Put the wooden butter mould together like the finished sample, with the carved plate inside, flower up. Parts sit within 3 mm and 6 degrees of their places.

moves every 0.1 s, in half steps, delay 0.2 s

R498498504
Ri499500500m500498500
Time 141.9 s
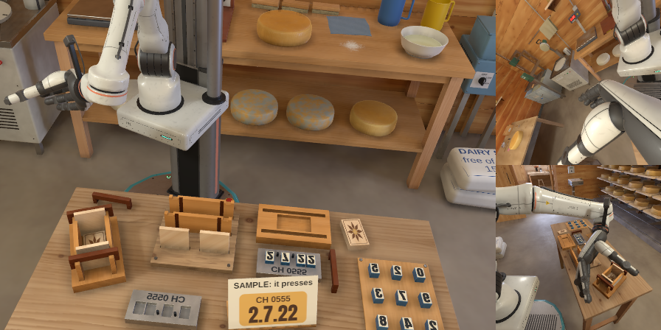C542 R368672505405531494507538592136t521485675i530648677m506649678r482650673l460647646e430621576

Ri497500500m500473498r500485502l500497502
Ri494500500m501437479r501441491l502469509
Ri493500499m502424446r502417458l509424494
Rm503447440r503432425l510415454
Rm502480459r502471436l506449436
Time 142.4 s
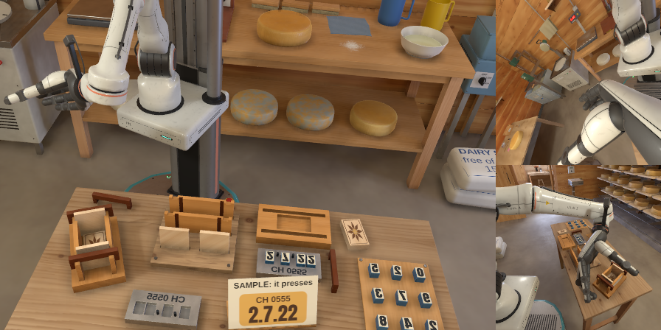C542 R367672506405531494507538592109t521484675i524647677m507582652r483586659l464606654e430621576

Rr501495468l501487452
Rm500499491r501500493l500502483
Rr501500498l501500495
Rm500500496r500501498l501500497 B498503500
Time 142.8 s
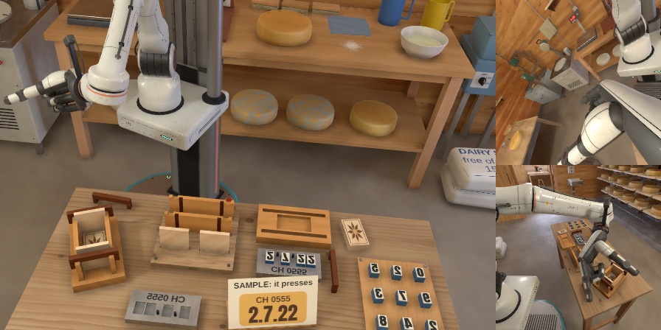C542 R368672506405531494507538592097t521484675i522643678m509562611r485556596l469554590e430621576

Rl501500497 B493510500
B486521500
Rl500501498 B479531500
B473539500
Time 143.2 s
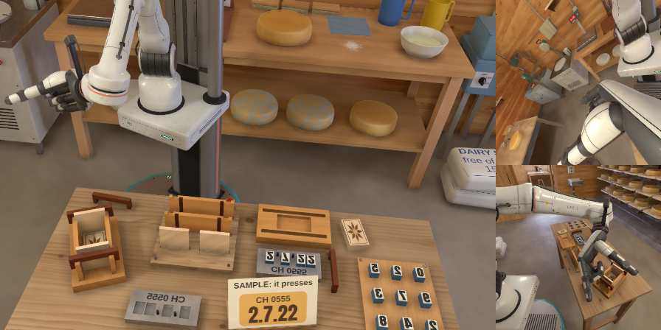C542 R370672506405532494507537592097t521484675i522643678m509562606r486557594l470554586e435621577

B469545500
B465550500
B464552500
B463553500
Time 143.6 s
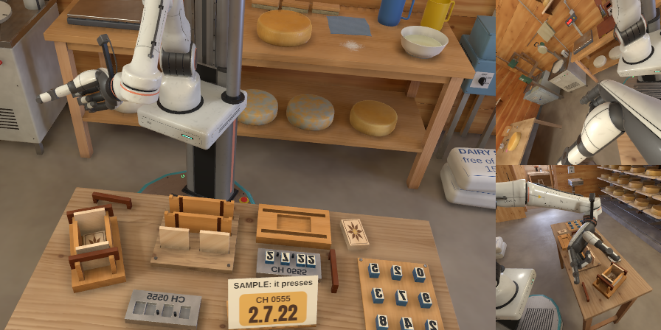C542 R392672509405531494507538592097t521484675i522643678m509562606r486557594l469555585e458621580

B465551500
B468548500
B472541500
R497500501 B477533500
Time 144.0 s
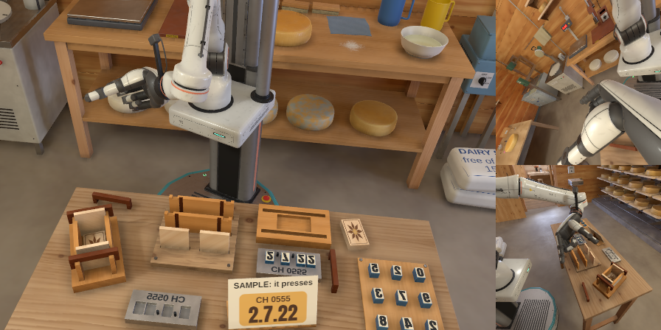C542 R423672514405531494507538592097t521484675i522643678m509562606r486557594l469555585e485621584

B483524500
B490515500
hold
hold
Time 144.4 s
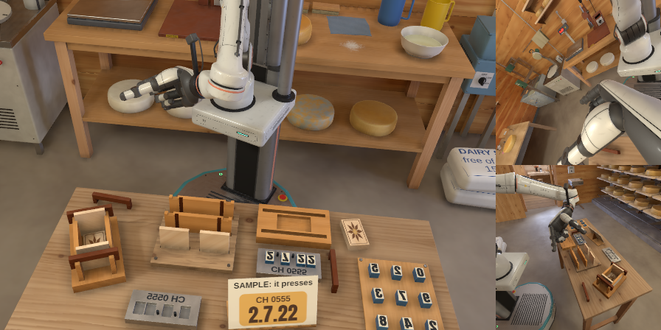C542 R436672516405531494507538592097t521484675i522643678m509562606r486557594l469555585e499621586

hold
hold
hold
hold
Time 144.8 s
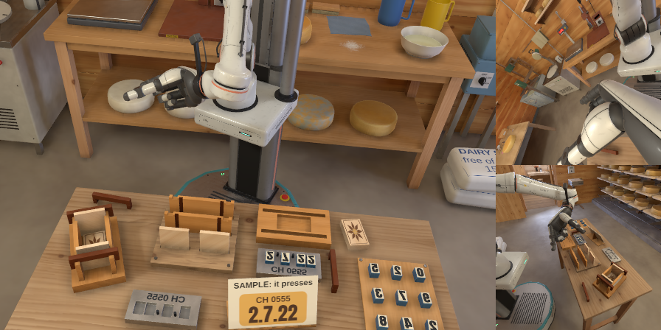C542 R436672515405531494507538592097t521484675i522643678m509562606r486557594l469555585e499621586

hold
R506490502503494497500t500504501i500498500
R512484503509486495500t500509501i500492500
R518488503515476491500t500513501i500492499
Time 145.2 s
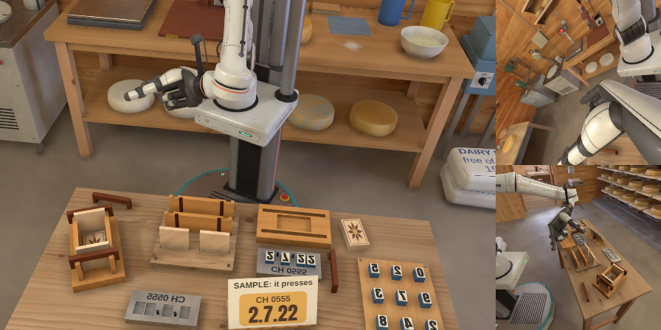C542 R436672515405532494507537593097t521484675i522643678m509562606r486557594l469555585e499621587

R525498502518470488500t500513500i500493498
R530504500522464485500t500512500i500492499
R535510500526458485500t500512500i500488500
R535510500528456486500t500513500i500486500
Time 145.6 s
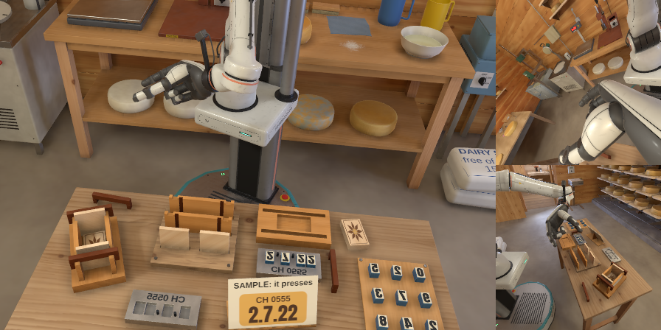C542 R441671514410540480490526596075t522500677i522631678m509562606r486557594l469555585e501618595

R538512499530454487500t500511500i500493500
R538512497532456488500t500504500i500495500
R539514495533454488500t500503500
R540516493532454488500t500505500i500493500m500500499r500500499l501500499
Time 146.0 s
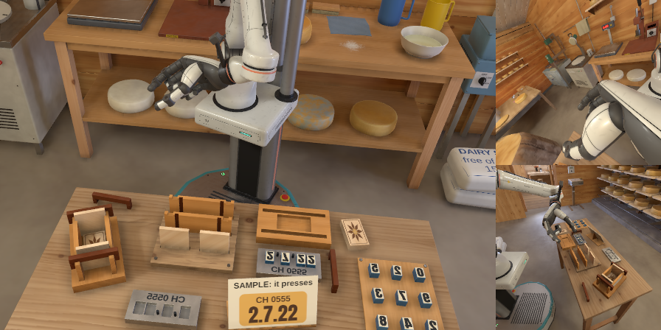C542 R450675513425554463460507591054t522515677i522618678m509562606r486557594l469555585e502615606

R540516493531452489500t500501500i499500500m500500499r500500501l501500500
R542514494530452491500t499500500m501500500r500500501
R543514492532452492500t500499500m500500501
R543516490531452494500
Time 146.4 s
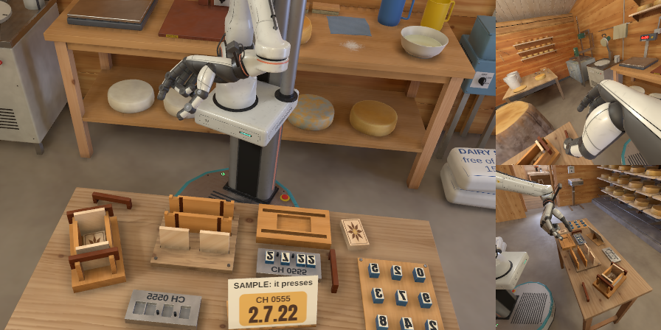C542 R460679510445570455430491571049t522518677i521614678m509562605r486557594l470555585e501614616

R543518490528452495500
R543518490529452498500
R544516489529452498500
R548518486529450499500
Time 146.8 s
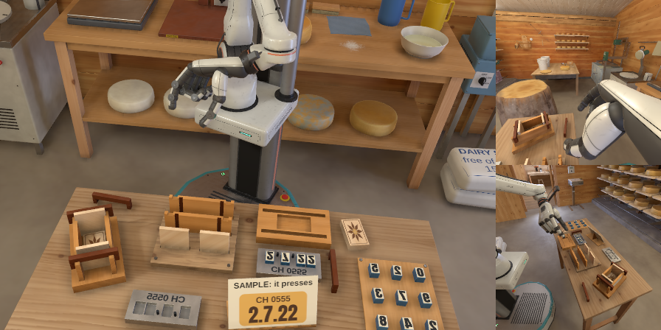C542 R473685508465583457408479533050t522517677i521616678m509562606r486557594l470555585e499614624

R547520488528450501500
R549520487527448503500
R549518487526448505500
R549520487526450505500
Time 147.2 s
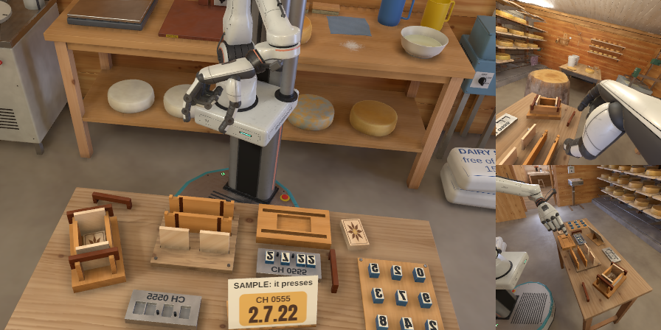C542 R483689505477591465403475497050t522517677i521616678m509562606r486557594l470555585e498614628

R552520486524450506500
R552520486523448508500
R551522487522448510500
R552522486522448510500
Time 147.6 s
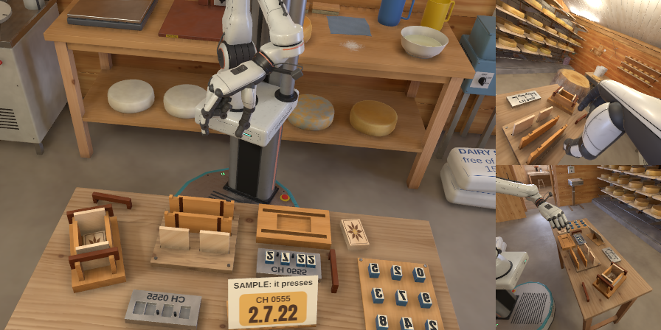C542 R494694502483596476414474456050t522517677i521616678m509562606r486557594l470555585e497614629

R554522486519448511500
R556522487517448512500
R551522487515450511500
R530512491508470506500
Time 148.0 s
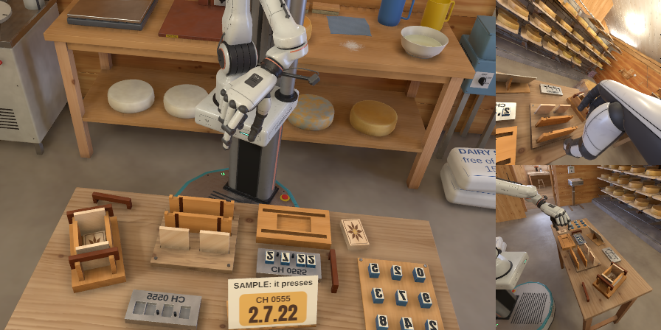C542 R506700500481597486441477422050t522517677i521616678m509562606r486557594l470555585e497614628

R510504498
R499498502499500497500
hold
hold
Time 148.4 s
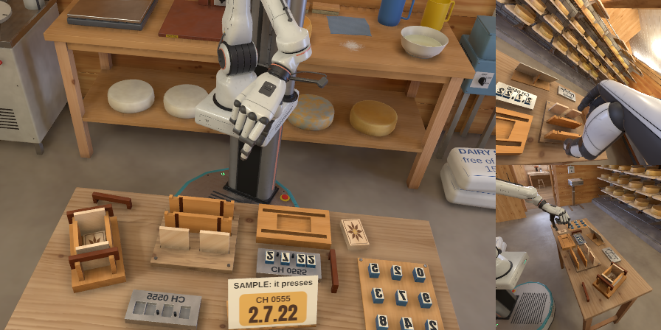C542 R512702498478597488458479412050t522517677i521616678m509562606r486557594l470555585e497614627

hold
hold
R495498502
hold
hold
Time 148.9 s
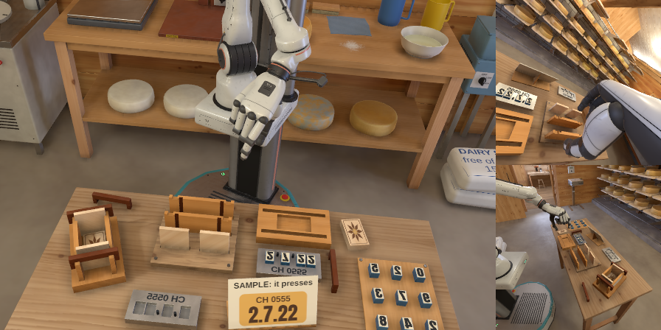C542 R512702498479597488457480412050t522517677i521616678m509562606r486557594l470555585e497614628

hold
R523510497506476507500
R548520490511454514500
R559526489514446517500
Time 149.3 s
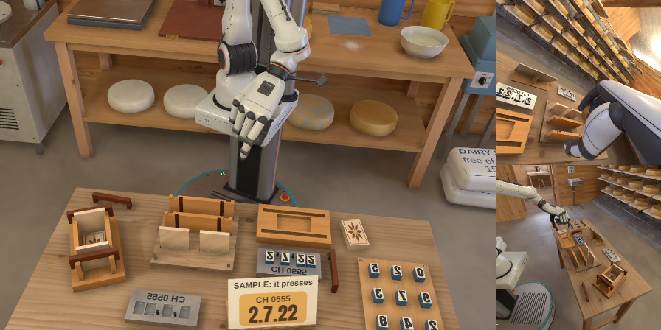C542 R512702498478597488459480411050t522517677i521616678m509562606r486557594l470555585e497614628

R559526489512446518500
R560526491508444517500
R560526491506444516500
R558526492504446515500
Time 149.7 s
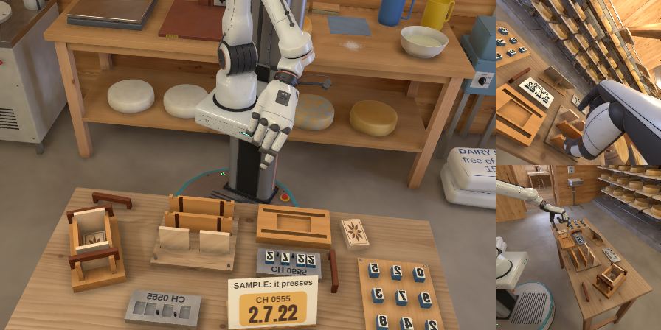C542 R526708495468594486506487401050t522517677i521616678m509562606r486557594l470555585e499614624

R560528493504444515500
R561530494502444516500
R563530495500444515500
R563530497498444514500
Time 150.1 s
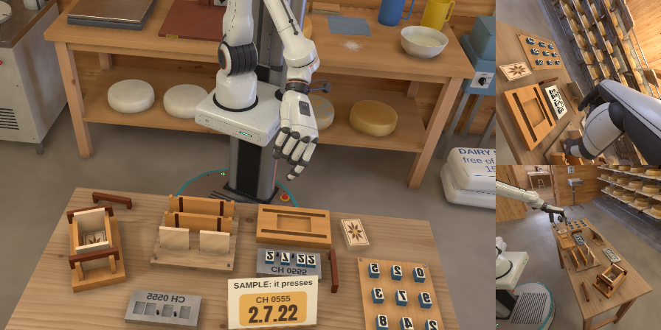C542 R540714492463589475546494412050t522517677i521616678m509562606r486557594l470555585e501614619

R561530494495444515500
R571536492493444512500
R576538490491446505500
R553528493494464499500
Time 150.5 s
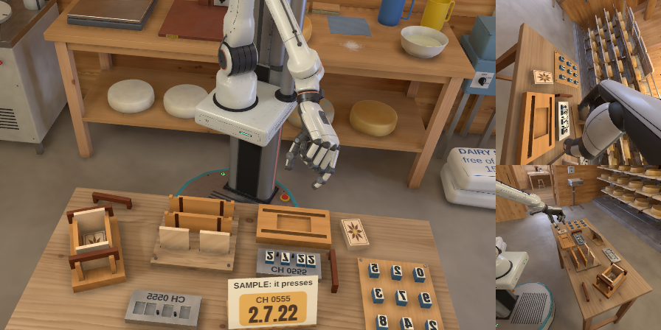C542 R552720490464584460575500434050t522517677i521616678m509562606r486557594l470555585e505614613

R526512496495482496500
R513508499497492497500
R513508501499492497500
R514508502499492497500
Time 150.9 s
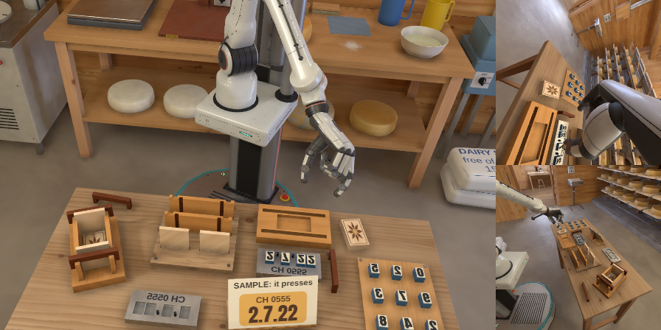C542 R563724488474582449588499453050t522517677i521616678m509562606r486557594l470555585e507615609

R513506501499494497500
R509504500499494497500
R505502498
hold
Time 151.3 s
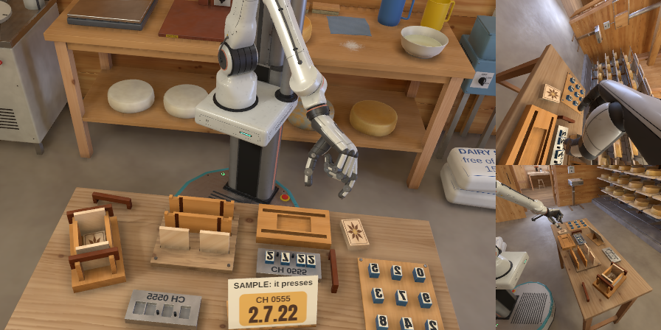C542 R566726487477581446590497457050t522517677i521616678m509562606r486557594l470555585e508615607

hold
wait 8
R506496502498498499500
R514494504496496498500
R516498503496494500500
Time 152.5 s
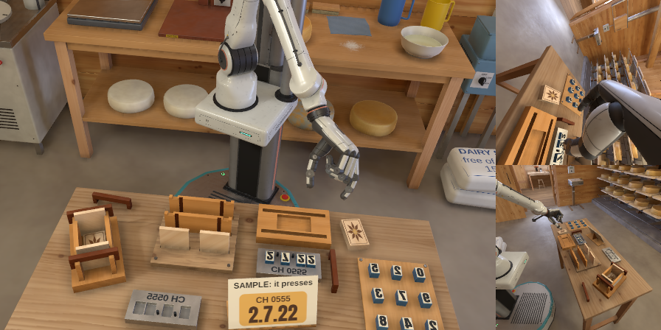C542 R567727487478581446591497458050t522517677i521616678m509562606r486557594l470555585e508616607

R516502498493492501500
R519506497493492501500
R519508497493494501500
R518508499491496500500
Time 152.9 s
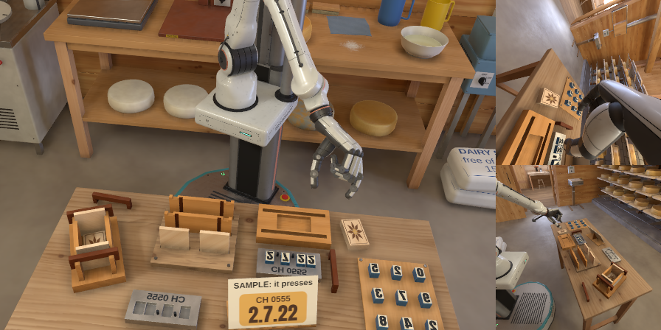C542 R571727487481579442593496463050t522517677i521616678m509562606r486557594l470555585e509616605

R518508499490494502500
R531516494487484505500
R550528491482474505500
R554534491482466505500
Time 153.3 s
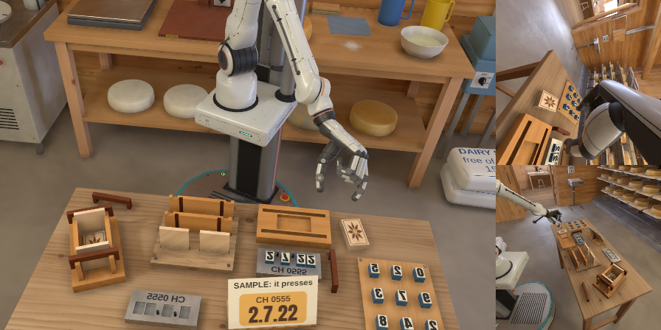C542 R575728486483575437595495469050t522517677i521616678m509562606r486557594l470555585e512617602

R547530492485464504500
R535526494489466504500
R531524494493468501500
R525524493496474500500
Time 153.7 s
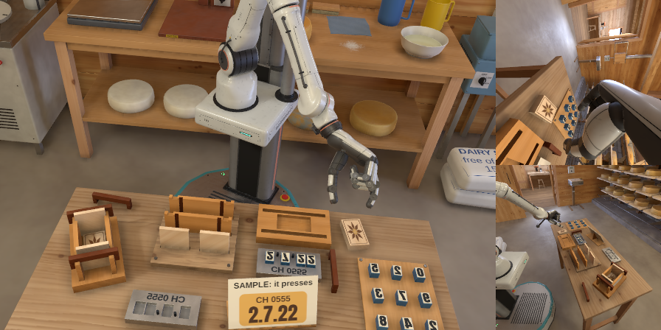C542 R587735482496567425600498492050t522517677i521616678m509562606r486557594l470555585e517620593

R518526495497478501500
R508526497
R499524497500496500500
R496514498
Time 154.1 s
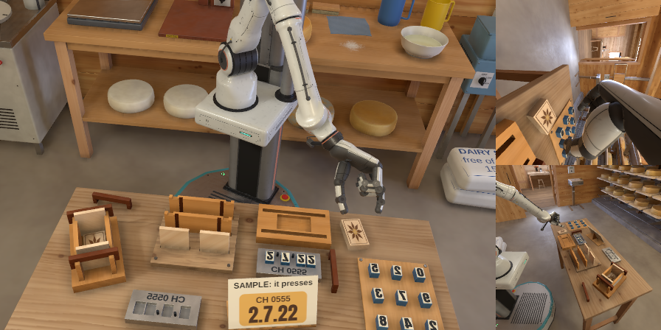C542 R593740481508564424599500511050t522517677i521616678m509562606r486557594l470555585e519624586

R497506501
R497500501
R497500501
R499500502
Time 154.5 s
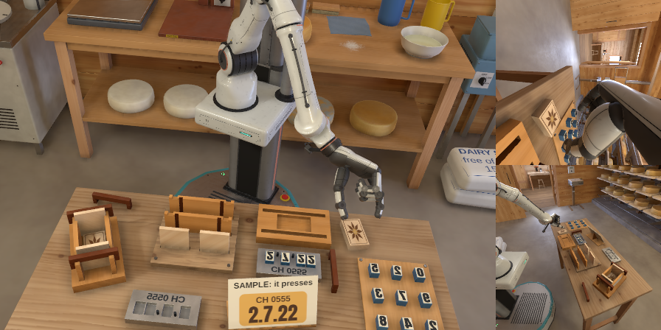C542 R593743480509564424599500511050t522517677i521616678m509562606r486557594l470555585e520625585

hold
hold
hold
R496526489498498499500t500505500i501495500
R494554480t500506500
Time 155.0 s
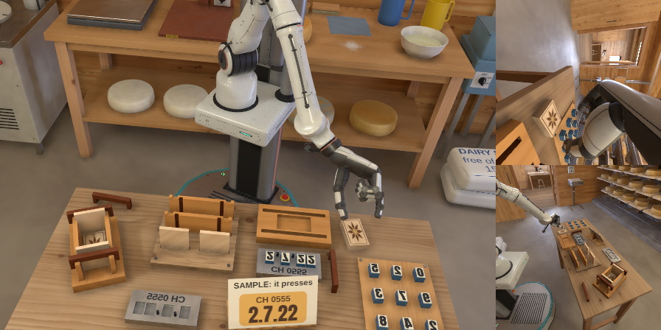C542 R593744480509564424599500511050t522517677i521616678m509562606r486557594l470555585e520625585

R494568484i500495500
R497558497t500504500i500496500
R497546503t500504500i500496500
R498532504t500504500i500496500
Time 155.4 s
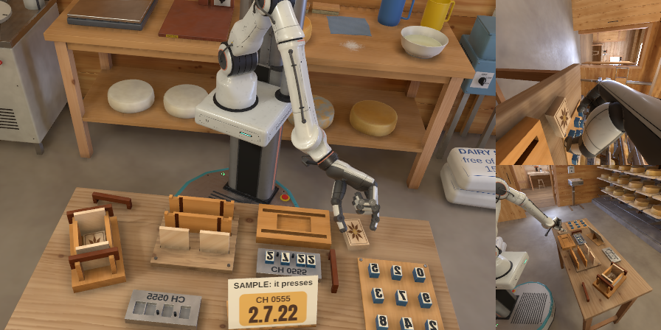C542 R592758477509564423599500512040t522524677i522609678m509562606r486557594l470555585e524631575

R499516502t500504500i500496500
R499508502t500505500i500496500
Rt500505500i500496500
Rt500501500i499500500
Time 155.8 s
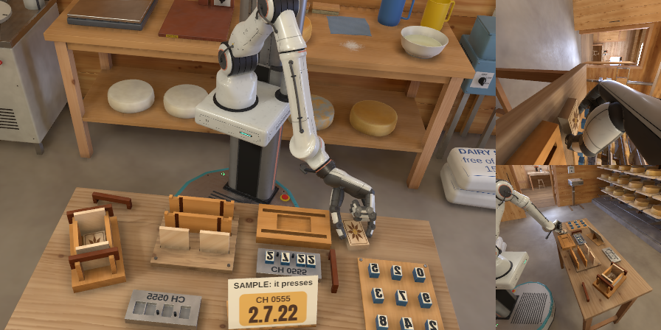C542 R592761477509563423599500512035t522528677i522605678m509562606r486557594l470555585e525634572

Rt500507499i500493499m500500498r500500498l500500498
Rt501514498i501486498m500499495r500500496l501500496
Rt501518496i502481496r500500496
Ri502483497m500500495r500500496l501501496
Rt501519496i502481496m500500495r500500496l501501496
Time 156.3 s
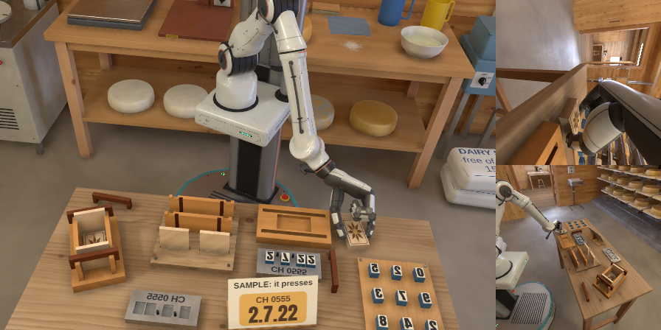C542 R592761477509564423599500512031t521530677i521604678m509561602r486557591l470555582e525634572

Rm500500496r500501496
Rm500500496r500501496l500501497
Rm500500496r500501496l500501497
Rm500500496r500501496l500501497
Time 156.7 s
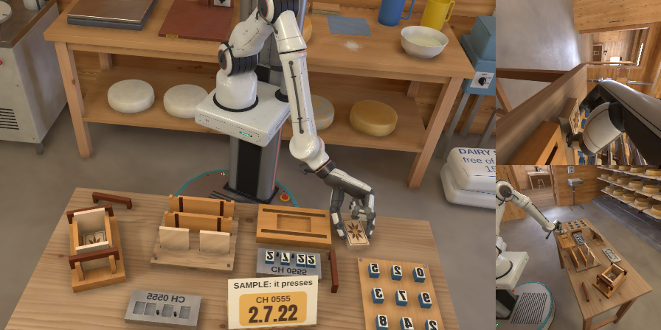C542 R592761477509564423599500512031t521530676i521604678m509561597r486557586l470556578e525634572

Rm500501496r500501496l500501497
hold
Rm500502498r499502498l500501498
R499496502
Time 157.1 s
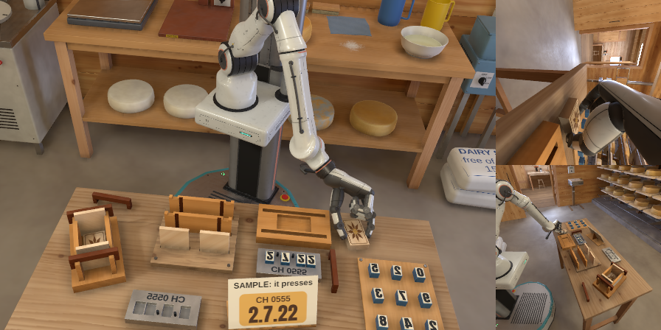C542 R592761477509564423599500512031t521530676i521604678m509562591r486558581l469558574e525634572

R499494502
R499490502m500501499r500502499
R499486502
R499474502
